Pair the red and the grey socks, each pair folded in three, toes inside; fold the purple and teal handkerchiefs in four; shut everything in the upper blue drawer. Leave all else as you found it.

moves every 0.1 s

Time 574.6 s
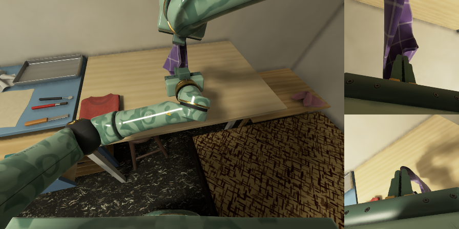C553 R508556368500559580598517487002e570498297 L506583360486522597401502485002e445584293 E500554

R503499495495508509500 L490497496495511511500e473489508
R503499495495508510500 L489496496495511511500e472488507
R503500494495509510500 L489495495494511511500e473487506
R503501494495509510500 L490495495494512511500e473485506
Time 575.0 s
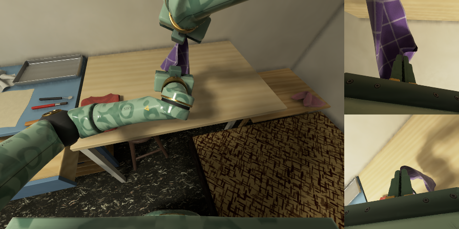C553 R509556365501565576592530473002e572498297 L501582358499528596401484503002e433579296 E500554

R503500495495509511500 L490495496494512511500
R503500494494509511500 L490496496494512512500
R503501494494509510500 L490495496494512512500
R503501494495509510500 L490493496494512512500
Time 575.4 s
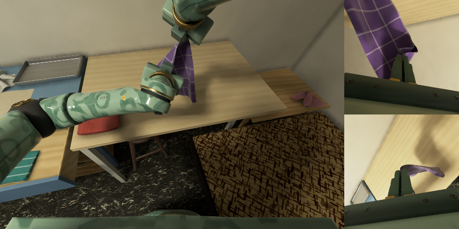C553 R510557363500572570581541458002e574497296 L497580357510537592408468523002e421572298 E500554

R502501494495509511500 L490493496494512512500
R502502493495509511500 L490493496493512512500
R502502493495509511500 L491493496493512511500e480475502
R502502493495509511500 L491493496494512511500
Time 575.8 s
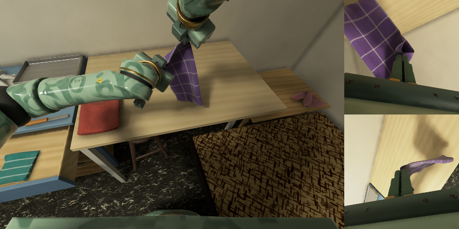C553 R511558360496576565566550444002e577498296 L492577355519548585421456543002e412562299 E500554

R502503494494508510500 L491493496494512512500
R501504493494508510500 L492492496494512512500
R501503493495509511500 L492492497494512512500
R501503493495509511500 L492492497494512512500
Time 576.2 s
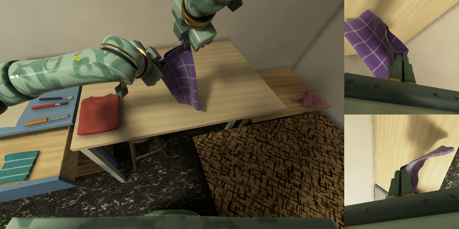C553 R512559358492580559549555432002e580498296 L489574354524559577440447560002e406553299 E500554

R500503493495509510500 L492491497494512511500
R500504494495509510500 L494491496494512511500
R500504494495509511500 L493492496494512512500
R500503493495508510500 L494492497494511511500
